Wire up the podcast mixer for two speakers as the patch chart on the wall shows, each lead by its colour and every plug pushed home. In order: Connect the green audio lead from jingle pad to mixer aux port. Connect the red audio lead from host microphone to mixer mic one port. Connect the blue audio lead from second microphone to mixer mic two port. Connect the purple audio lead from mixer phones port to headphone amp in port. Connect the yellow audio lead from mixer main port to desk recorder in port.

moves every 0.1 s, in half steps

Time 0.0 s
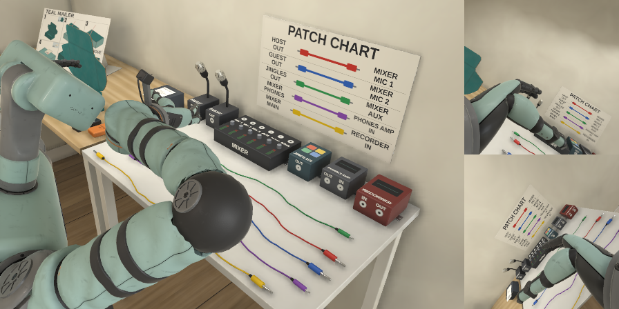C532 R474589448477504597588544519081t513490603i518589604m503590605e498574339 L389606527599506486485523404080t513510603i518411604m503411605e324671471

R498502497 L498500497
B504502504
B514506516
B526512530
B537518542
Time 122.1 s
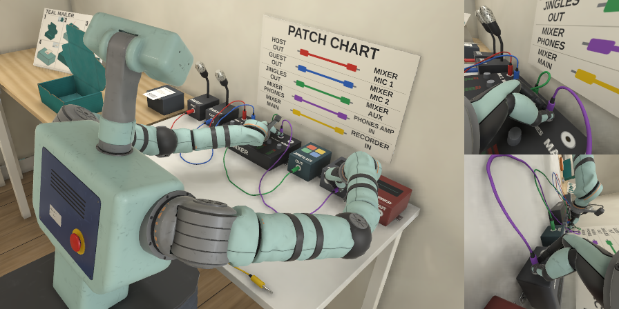C532 R587680500537585537430500571000t514532604i513548606m505537552e560636399 L548674571577553535542501409000t516472605i514456606m505463552e450652512

L501510486
L506508485t502459476
Lt501461478i506525481
L523494483t499464482i504519487m500500501
Rt506524486i507469479 Lt498469486i503515490
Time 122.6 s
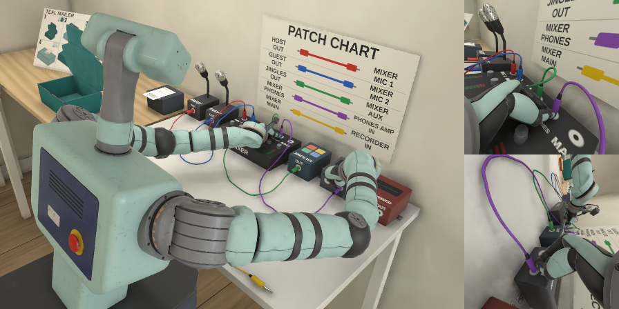C532 R587679500538585538430499571000t509540600i514541604m505537552e560636399 L546676571576554536543501410000t519472605i516468601m505463552e450653512

Rt508515492i506475484m500500501 L521494484t497473489i502510494m500500502
Ri505477484 L520496487t496475492i501508496m500500502
Rt508515491i505476483 Lt496481495i501503499m500500503
R504510495t508516490i506475482 L519496485t495485497i500499501
Rt508517490i506474481 L519492485m500501503
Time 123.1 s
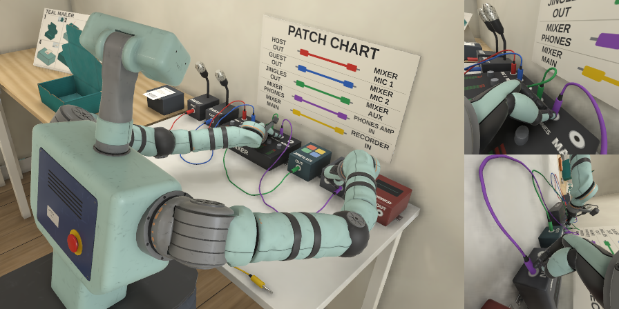C532 R586679501537585538430499571000t508546598i515537603m505538553e560636400 L546676572576554536542500409000t519473606i516467602m505463556e449653512

Rt508514491i505476483m500500499 L517488486m500501503
Rt506508497i504484489m500501498 Lt495484496i500502499
Rt505500501i503492494 L516492487501502497500
Rt504493505i501499498m500501498
Rt504488506i501504501m500500499 L515494485m500500501
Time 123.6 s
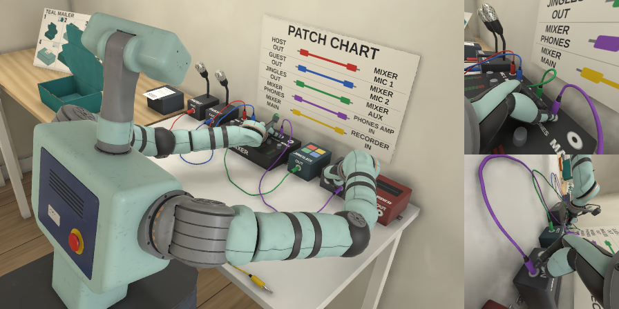C532 R586679501537585538430499571000t507545599i515537602m505539551e560636399 L546675572576554536542500409000t515473606i515465603m505464559e449653512

Rt504488505i501503501m500499501 L513494486
R498502497t504488504i501505501m500499503 L505496488t498489497i500497501m500500501
R492498498t503485503i500511501m500498508 L496498493t498498498i498487503m500500502
R492498498t503483503i500516501m500499506 L494498494t498504498i498482502m500500503
R493496495t503483503i499515502m500499508 L493498492t497504498i497481502
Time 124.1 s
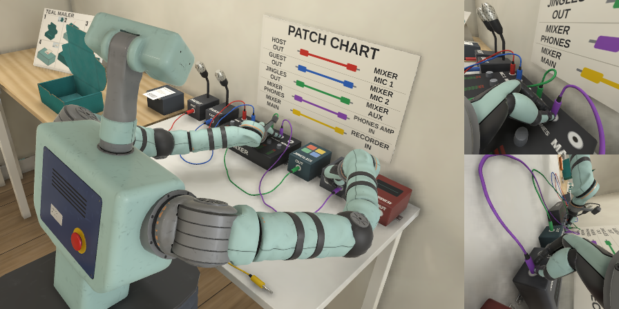C532 R586679501538585537430500572000t509530604i516549604m505537557e560635399 L546675572577553535541500409001t515474606i514457605m505464561e447654513

R492482493t502491501i499508501m500500505 L483494486500510500500t497503498i498485500e506500494
R490466490t501497500i498502500m500500504 L470490483500516500500t497503499i499490500e482512505
R487458489t501500500i498500500 L463488479499518498500t499502500e473508513
R487460489 L461490483499518498500t500500501i500501500e470500517
R486460492 L463492484500518500500e469494518
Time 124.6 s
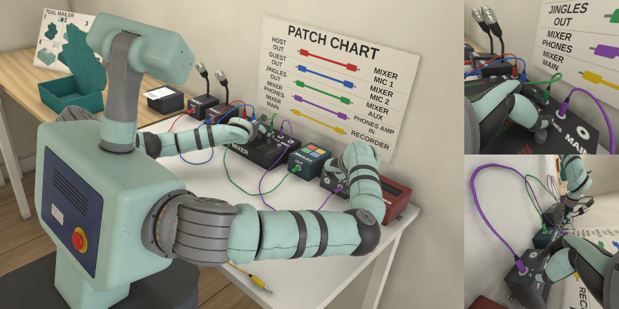C532 R585671500538585537430500572011t511522605i514556605m505537562e562631395 L539673568581553525529500404012t512478604i513443605m505464562e436660516

R491466491 L466494484500518500500
R494480494t501501500i499499501 L478498489500512500500
R495492496 L490500494
Ri499499500
hold
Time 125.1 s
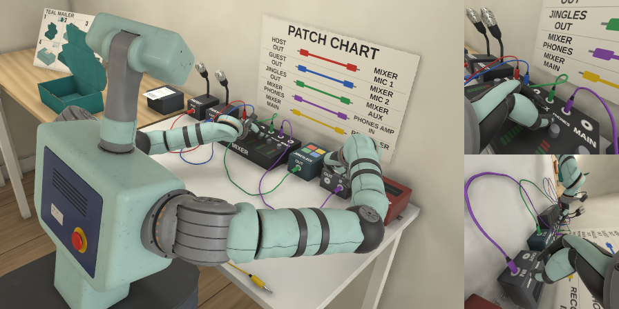C532 R584666499538585537430500572010t512523605i513556606m505537562e563628394 L535672566583553518521500402010t512477605i513445605m505464562e429660519

L498502497
L505502497500494500500
L515502498500488500500
L522502499500484500500
L528502501500480500500
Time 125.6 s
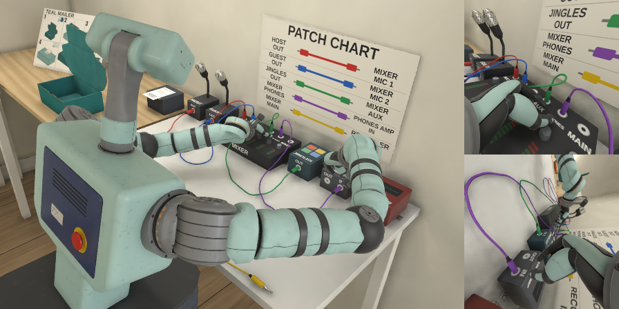C532 R584666499538585537430500572010t512523605i513555605m505537562e563629394 L539672568581553526530500405010t512477605i513445605m505464562e435660517

L530502500500478500500
L529502498500482500500
L522500499500490500500
L514500501
L510502501
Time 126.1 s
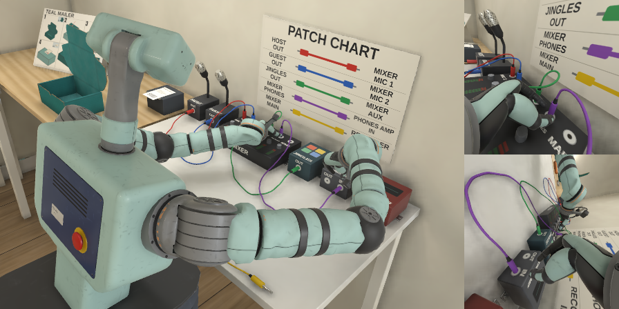C532 R584667499538585537430500572010t512523605i513555605m505537562e563629394 L547672569577553535541500409010t512477605i513445605m505464562e447657512

L510500501
L508500498
L506496494
hold
hold
hold
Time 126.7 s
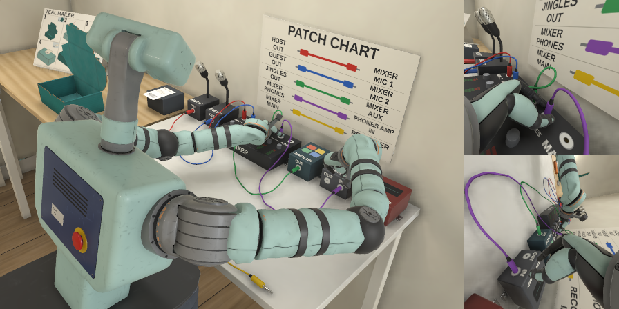C532 R584667499538585537430500572010t512523605i513555605m505537562e563629394 L548673571576554535542500409010t512477605i513445605m505464562e451654511

L501490486
hold
L501490486500502496500
L504490486
hold
L499490487501504497500
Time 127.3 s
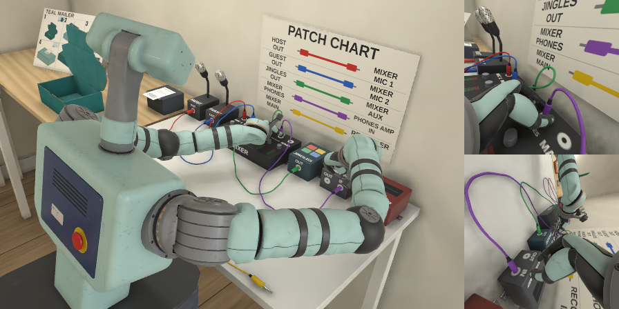C532 R584667499538585537430500572010t512523605i513555605m505537562e563629394 L549673571577553535542500409010t512477605i513445605m505464562e451654510

L498490485
hold
Lt500496500i500503500
Lt500494500i500505500
Lt500494500i500505500
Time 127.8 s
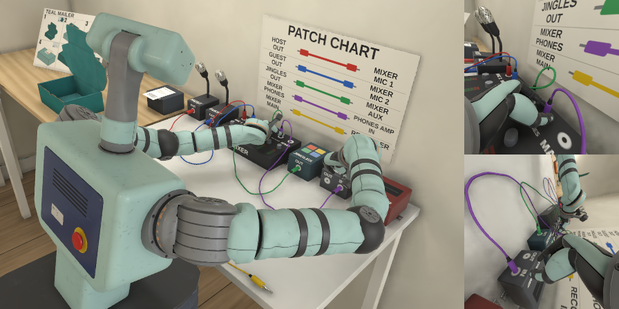C532 R584667499538585537430500572010t512523605i513555605m505537562e563629394 L549673571577553535541500409005t512473605i513448606m505464562e451654511

Lt500494500i500506500
Lt501499499i501506500
Li501506500
Lt501494499i501504499
L501490486t500489498i501507497m500500499
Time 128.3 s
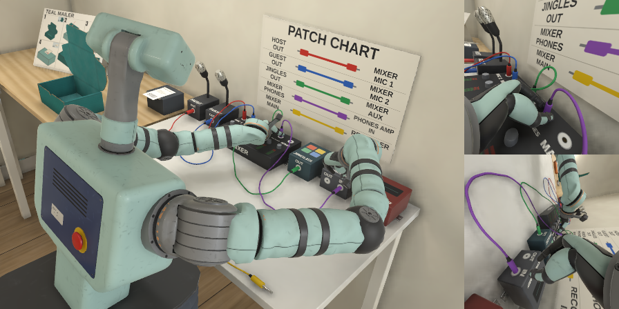C532 R584667499538585537430500572010t512523605i513555605m505537562e563629394 L549673571577553535541500409002t513473605i514453606m505464562e451654511

Lt501485496i502510495m500500497
Lt501484495i502512495
Li502512496m500500497
Lm500500497
hold
hold
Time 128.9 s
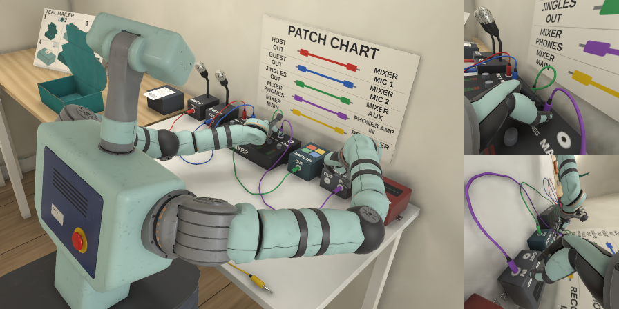C532 R584667499538585537430500572010t512523605i513555605m505537562e563629394 L549673571577553535541500409000t512471605i514452606m505463558e451654511

Lt502482494i502516494m500500497
L501492486t504471487i505526486
Lt506461477i508536476
Lt506461476i508536475m500499498
L501494486t506461476
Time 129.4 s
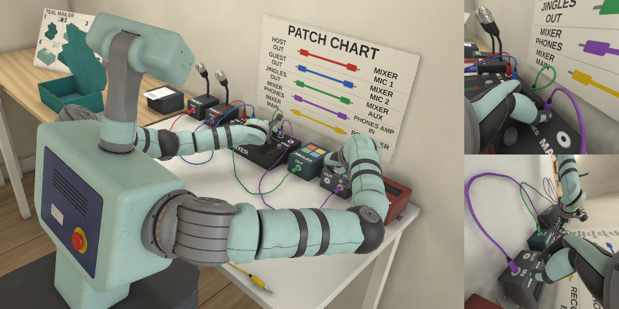C532 R584667499538585537430500572010t512523605i513555605m505537562e563629394 L549673571577553535542500409000t512469605i514453606m505463554e451654510

L501496486i508536475m500499498
L502498487
L504500486
L504500486
L503500489
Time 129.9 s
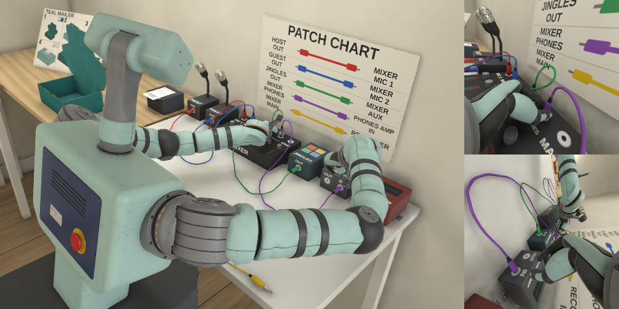C532 R584666499538585537430500572010t512523605i513555605m505537562e563629395 L549673571577553536542500409000t513469605i514453606m505462553e452653510

hold
L500500488
L502502487
L501502486
L502502483
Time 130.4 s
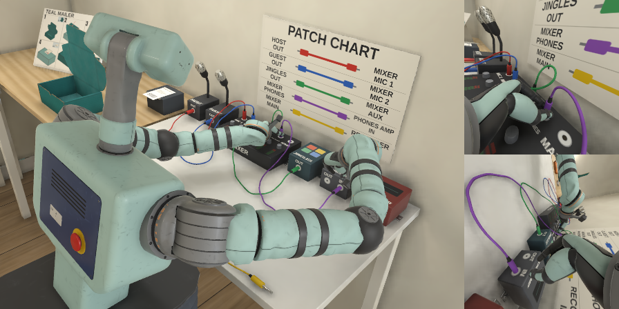C532 R584666499538585537430500572010t512523605i513555605m505537562e563629395 L549674571577553536542500409000t514469605i514453606m505462553e452654510

L506502483
L506502485
L508502486
L507504487
L504504486
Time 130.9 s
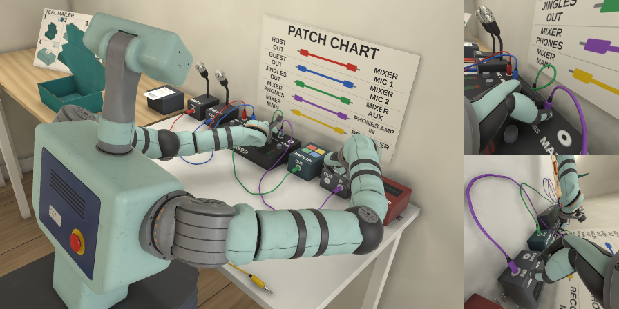C532 R584666498538585537430500572010t512523605i513555605m505537562e563629395 L549674571577553536542500409000t515469605i514453606m505462553e452653510

hold
L505502488
L502498487
L499494487
L500494488
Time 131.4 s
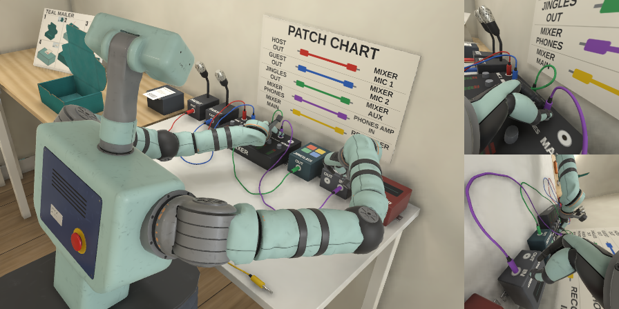C532 R584667499538585537430500572010t512523605i513555605m505537562e563629395 L549674571577553535541500409000t514469605i514453606m505462553e451654510

hold
hold
hold
L499496487t505462477
L498494488t503471485i506528484m500500502
Lt500491496i501509495m500502504
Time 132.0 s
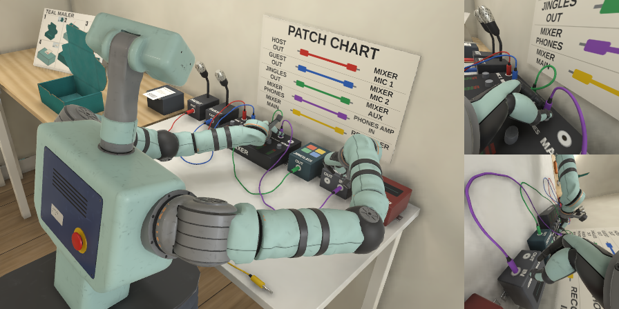C532 R584667499538585537430500572010t512523605i513555605m505537562e563629395 L549673571577553535541500409000t514469605i514453606m505462553e451654510

L496496489t499506499i499494499m500501506
L482496485499508498500t499507500i499491500
L467492482499516498500t499507500i499491500e477500520
L463486479499520498500m500500502
L462486480500520500500t500502500i500499500m500500502
